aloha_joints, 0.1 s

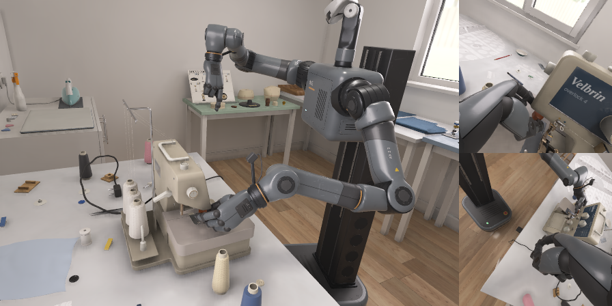R joints 83 52 -53 109 97 -101 -30, 521 -89 1073, 22 -52 -83, -16 82 -55, 0, tips 35 77 95, 30 110 121, 6 40 65, -13 38 60. L joints -13 35 6 118 23 -47 94, 563 404 867, 66 -54 -53, -53 -83 18, 6, tips 15 -30 123, 25 -60 125, 6 -45 64, -14 -43 57. Torso joints 595. Base. Camera 605 1051 1312, -14 -91 -38, -99 12 6
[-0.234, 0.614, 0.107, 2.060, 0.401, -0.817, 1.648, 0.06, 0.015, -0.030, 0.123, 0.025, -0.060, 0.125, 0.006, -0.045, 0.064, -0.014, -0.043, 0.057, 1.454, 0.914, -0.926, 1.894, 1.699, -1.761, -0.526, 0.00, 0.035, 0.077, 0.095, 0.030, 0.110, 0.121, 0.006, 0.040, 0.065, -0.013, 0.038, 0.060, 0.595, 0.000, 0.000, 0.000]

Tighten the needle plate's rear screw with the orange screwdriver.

[-0.208, 0.602, 0.088, 2.044, 0.378, -0.824, 1.656, 0.00, 0.021, -0.053, 0.115, 0.023, -0.036, 0.115, 0.006, -0.045, 0.064, -0.013, -0.043, 0.057, 1.454, 0.914, -0.926, 1.894, 1.699, -1.760, -0.526, 0.00, 0.035, 0.077, 0.094, 0.029, 0.110, 0.121, 0.006, 0.040, 0.065, -0.013, 0.038, 0.060, 0.595, 0.000, 0.000, 0.000]
